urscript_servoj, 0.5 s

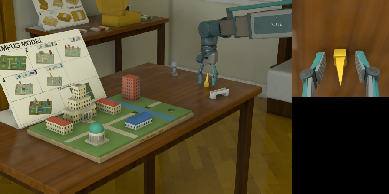R joints 18 78 67 68 0 -78 -120, 603 -180 25, 0 0 -100, 98 21 0, 48. Torso joints 690. Base. Camera -451 1509 646, 60 -73 -33, -77 -64 0
servoj([0.3142, 1.3556, 0.067, 0.068, 0.0000, -1.3544, -2.0935])
rq_move(127)
set_torso([0.690])
set_base([0.000, 0.000, 0.0000])

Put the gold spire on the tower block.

rq_move(231)
